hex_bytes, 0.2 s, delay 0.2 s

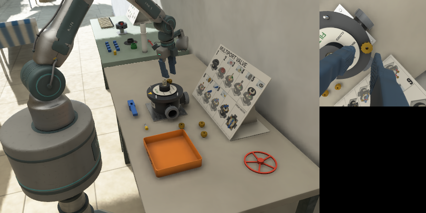R 31 577 1244, 11 99 10, 70 -15 70, 35. Base. Camera 749, -3 53 85, 100 5 0

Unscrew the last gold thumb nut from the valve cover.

8077D68D38008008009D8800800800
